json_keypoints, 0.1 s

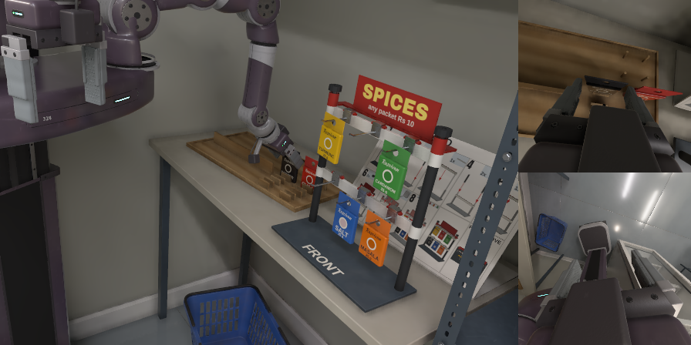R 298 -185 419, 1 1 -100, 0 -100 -1, 94. L 282 619 82, 25 66 -71, 94 -35 0, 80. Base. Camera 767 -573 601, -40 82 -41, 88 47 10
{"right": {"points": [297.4, -185.9, 538.6, 298.1, -128.1, 419.0, 298.0, -242.1, 418.2]}, "left": {"points": [252.1, 539.5, 167.3, 328.3, 601.3, 82.1, 234.8, 636.0, 82.0]}, "base": [0.0, 0.0, 0.000]}

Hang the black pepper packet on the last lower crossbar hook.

{"right": {"points": [297.2, -186.0, 538.5, 298.0, -128.2, 418.9, 298.0, -242.2, 418.2]}, "left": {"points": [256.0, 551.3, 154.7, 332.3, 613.0, 69.5, 238.8, 647.9, 69.4]}, "base": [-0.2, 0.0, 0.000]}
